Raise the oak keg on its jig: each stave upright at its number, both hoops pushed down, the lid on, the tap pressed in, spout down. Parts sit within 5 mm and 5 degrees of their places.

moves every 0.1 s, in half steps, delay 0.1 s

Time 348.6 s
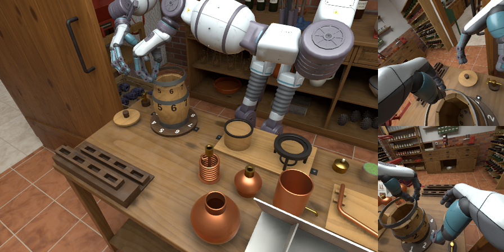C539 R438604482552579468440507420091t521502653i530614654m506613655e467551627 L457601451497600499592503539000t521453653i530436654m506436654e580565399

L501502502
hold
hold
hold
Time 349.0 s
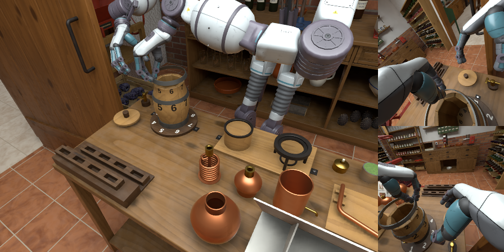C539 R437604481552579468440507420091t521502653i530614654m506613655e467551626 L457601451498600499592503539000t521453653i530436654m506436654e580565399

hold
L500502502498500508500
L501504506494500517500
L503512507494500515500
L501518504497500512500
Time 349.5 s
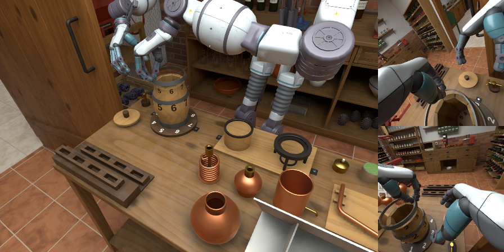C539 R437604481552579468440507420091t521502653i530614654m506613655e467551626 L457602451492600497592508539000t521453653i530436654m506436654e582566399

L500522500
L500526500500500502500t503483494i499510496m500504498
L500516500t501494499i500503499m500501500
Lt500501500i501500500m500499500
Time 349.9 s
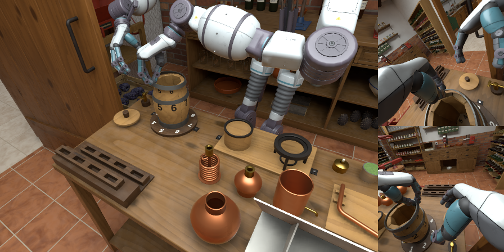C539 R437604481552579468440507420091t521502653i530614654m506613655e467551626 L457606452487599495591514539000t521453653i530436654m506435654e585570400

Li500500499
L500508500t500501500i500500499m500499500
Lt500502500i499500500m500499500
Lt500504500i500498500m500497500
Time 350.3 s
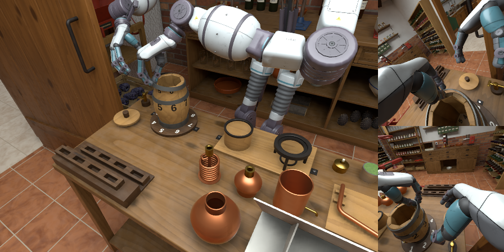C539 R438604482552579468440507420091t521502653i530614654m506613655e467551626 L457606452487599495591514539000t521454653i530434654m506434654e585570400

Lt500509500i500492499m500491499
Lt500513501i500486500m500489500
Lt500514501i500490500
Lt501514502
